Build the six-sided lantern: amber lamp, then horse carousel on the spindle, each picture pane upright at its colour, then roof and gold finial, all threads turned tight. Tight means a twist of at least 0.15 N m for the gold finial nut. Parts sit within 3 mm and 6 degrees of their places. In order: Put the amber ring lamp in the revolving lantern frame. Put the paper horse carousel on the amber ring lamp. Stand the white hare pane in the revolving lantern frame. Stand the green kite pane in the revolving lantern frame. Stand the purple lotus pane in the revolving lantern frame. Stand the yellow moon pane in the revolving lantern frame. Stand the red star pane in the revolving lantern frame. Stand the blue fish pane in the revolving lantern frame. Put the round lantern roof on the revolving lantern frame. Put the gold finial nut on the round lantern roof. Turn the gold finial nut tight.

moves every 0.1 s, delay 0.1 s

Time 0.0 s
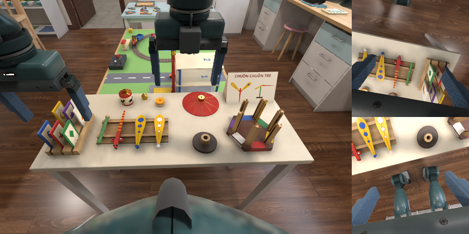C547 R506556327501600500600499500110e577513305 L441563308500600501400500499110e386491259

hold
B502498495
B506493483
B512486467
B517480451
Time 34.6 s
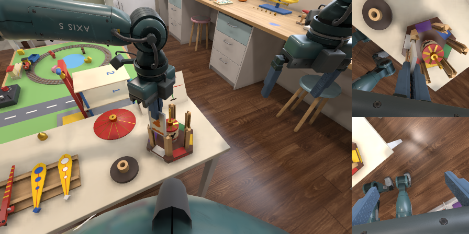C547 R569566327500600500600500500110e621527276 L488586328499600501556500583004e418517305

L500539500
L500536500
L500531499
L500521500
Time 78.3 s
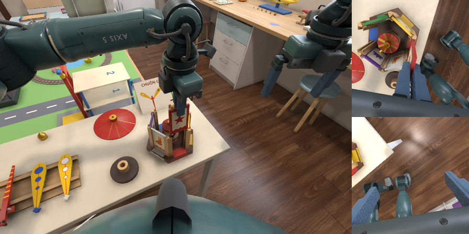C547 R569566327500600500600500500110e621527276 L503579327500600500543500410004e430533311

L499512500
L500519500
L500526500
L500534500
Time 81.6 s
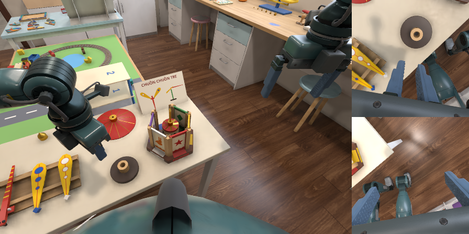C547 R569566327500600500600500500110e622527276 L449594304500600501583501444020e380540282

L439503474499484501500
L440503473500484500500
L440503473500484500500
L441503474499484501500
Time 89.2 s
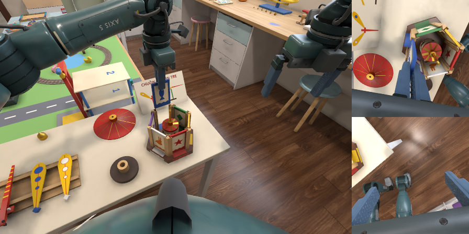C547 R569566327500600500600500500110e621527276 L489578354500600500544500410004e429536311

L499500500
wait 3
L500503500501501500500
L501507499
L500510499501501500500
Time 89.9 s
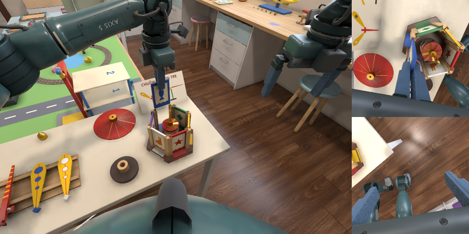C547 R569566327500600500600500500110e621527276 L489578354500600501543500410004e429536311

L500512499
L500518500
L500526500
L500534500
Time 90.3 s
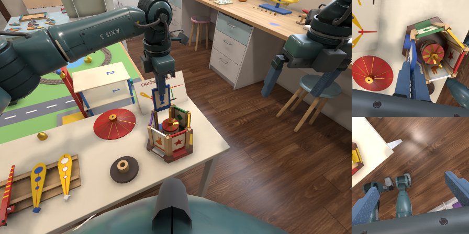C547 R569566327500600500600500500110e621527276 L489584354500600502542501409004e428539311

L500539500
L500536500
L499530499
L499522499500500501500
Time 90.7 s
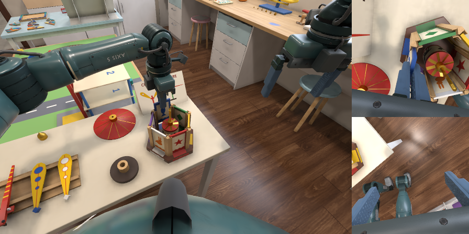C547 R569566327500600500600500500110e621527276 L490599354501600502542501409004e428546310

L499516499
L500509499
L500505498
hold
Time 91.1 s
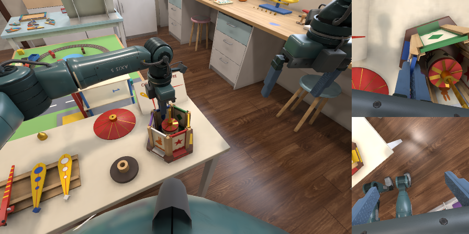C547 R569566327500600500600500500110e621527276 L489605355500600502543502410004e428549310

hold
L500503498499501500532
hold
hold
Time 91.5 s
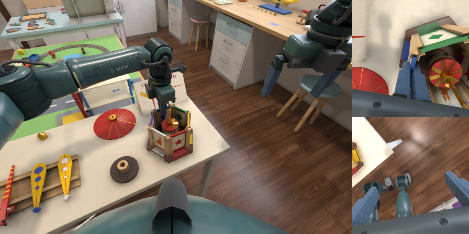C547 R569566327500600500600500500110e621527276 L489606354500600501542501409012e428550310

hold
hold
hold
L500496501
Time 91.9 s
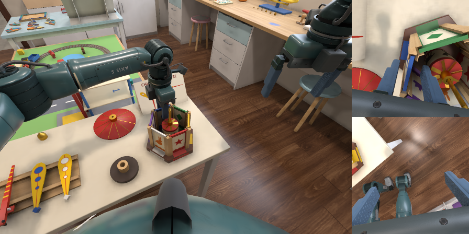C547 R569566327500600500600500500110e621527276 L489606354500600501542501409036e428550310

L500488501
L496479501
L490473502
L475477505
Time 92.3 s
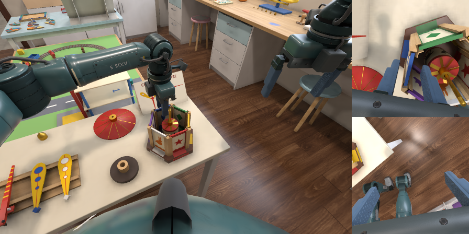C547 R569566327500600500600500500110e621527276 L489602354500600501542501409036e427547310

L458489508
L445504510
L442515511
L442523510499500500500
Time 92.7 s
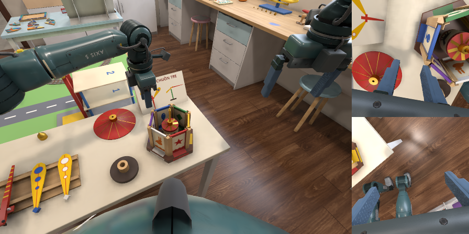C547 R569566327500600500600500500110e621527276 L470597358500600501542501409036e413546306

L442527510
L445528510
L452526509
L462521507499500500500
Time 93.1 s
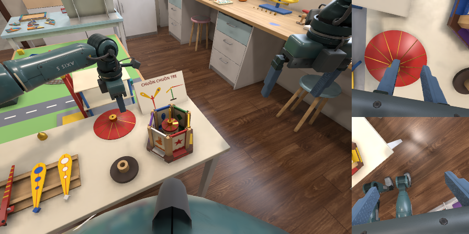C547 R569566327500600500600500500110e621527276 L447608363500600500542500409036e403550300

L473514505
L486508503
hold
hold
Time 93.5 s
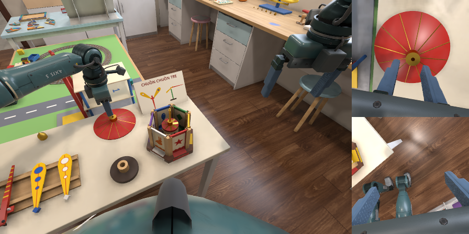C547 R569566327500600500600500500110e621527276 L437614365500600500542499409036e401552299

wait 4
L501500500
hold
hold
hold
L500500500500500500508
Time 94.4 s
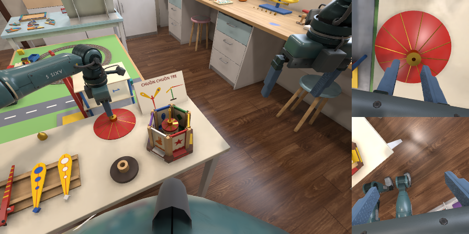C547 R569566327500600500600500500110e621527276 L437614365500600500542500409036e401552299

hold
hold
hold
L501504499
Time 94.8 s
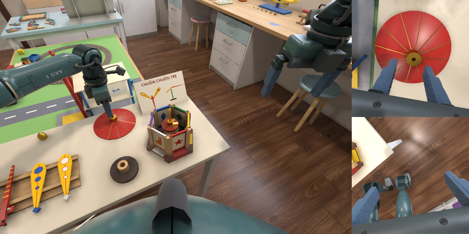C547 R569566327500600500600500500110e621527276 L437614365500600500542500409044e401552299

L503512498
L504519498
L504522498
L502517499
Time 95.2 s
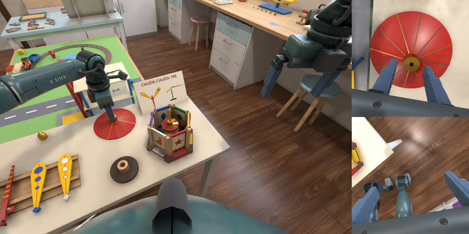C547 R569566327500600500600500500110e621527276 L439620364500600500542500409044e402555299

L501509499
hold
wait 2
L500499500500500500477
hold
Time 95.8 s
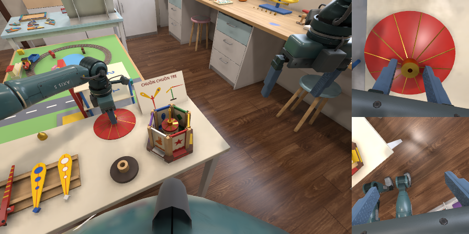C547 R569566327500600500600500500110e621527276 L439623364500600500542500409044e402556299

hold
hold
hold
hold
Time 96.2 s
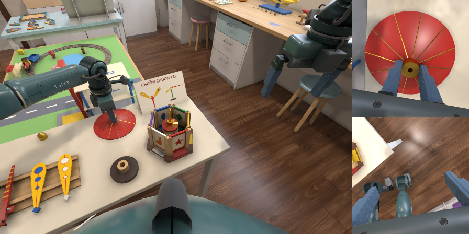C547 R569566327500600500600500500110e621527276 L439622364500600500542500409027e402556299

L500495500
L500487500
L501472501
L502455500
L503440500
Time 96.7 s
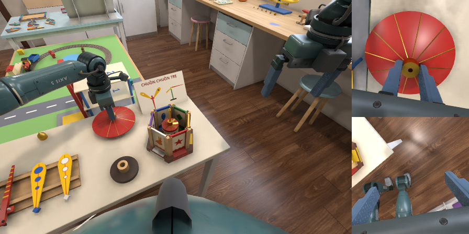C547 R569566327500600500600500500110e621527276 L439617364500600500542500409027e402553299

L505434499
L510435497
L515434495
L524443491
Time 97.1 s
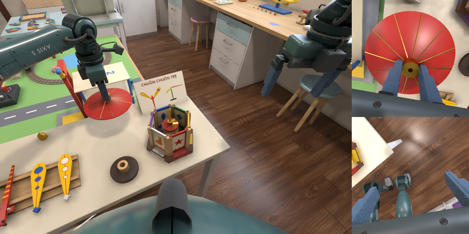C547 R569566327500600500600500500110e621527276 L442587363500600500542500409027e401539301

L534456487
L546476482
L555494479499499500500
L561506476
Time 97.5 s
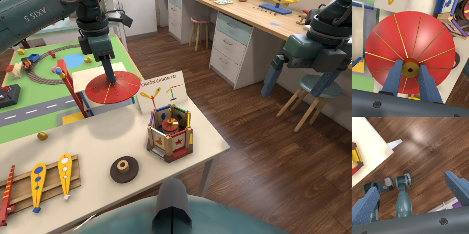C547 R569566327500600500600500500110e621527276 L455572358500600500542500409027e406534303

L562510476
L561511476
L557510478
L549508481
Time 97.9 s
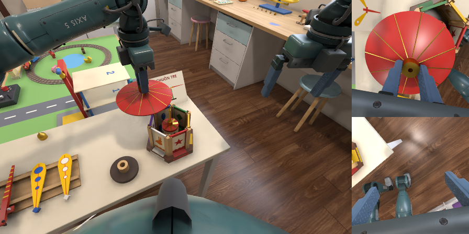C547 R569566327500600500600500500110e621527276 L480575347500600499543499410027e418535308

L534505486
L519503492
L508501497
hold
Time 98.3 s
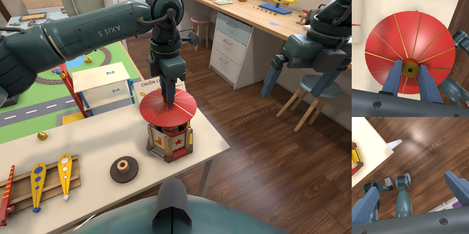C547 R569566327500600500600500500110e621527276 L496578341500600499543499410027e428536311

hold
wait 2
L499503500
L499507500
L499510500
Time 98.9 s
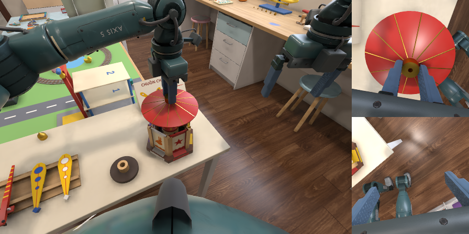C547 R569566327500600500600500500110e621527276 L496578341500600499543499410027e428537311

L499511500
L499515499
L500520499
L500522500
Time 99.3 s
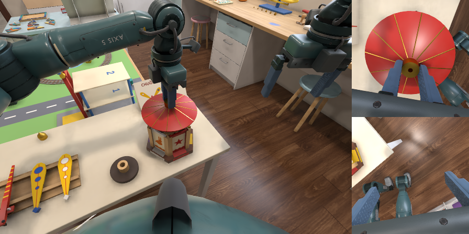C547 R569566327500600500600500500110e621527276 L496583341500600499543499410027e428539311

L500520500
L500514500
L500509500
L500505500
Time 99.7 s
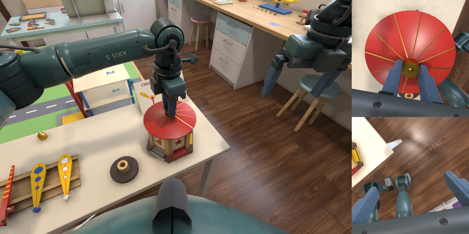C547 R569566327500600500600500500110e621527276 L496591341500600499543499410027e427543311

hold
L500501500
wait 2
L500501500500500501515
hold
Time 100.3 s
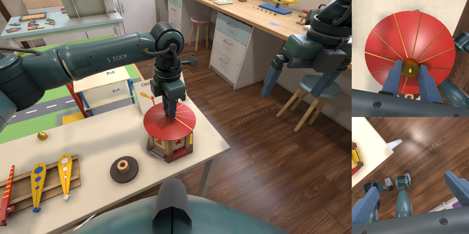C547 R569566327500600500600500500110e621527276 L496593341500600499543499410027e427544311

L500500500500500500500
hold
L500496500
L500488500
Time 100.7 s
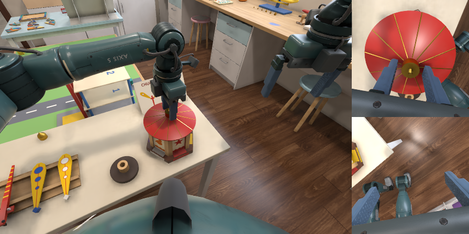C547 R569566327500600500600500500110e621527276 L496593341499600499543500410042e428544311

L497477500
L491467500
L477470502
L460482503
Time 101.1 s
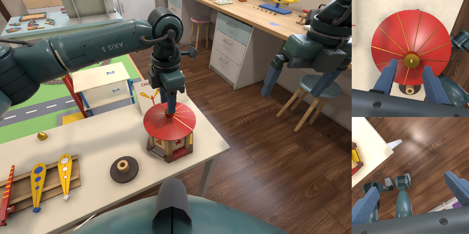C547 R569566327500600500600500500110e621527276 L493582341500600499543500410042e424538310

L444492503
L438498503
L436500503
L435500504e455500474
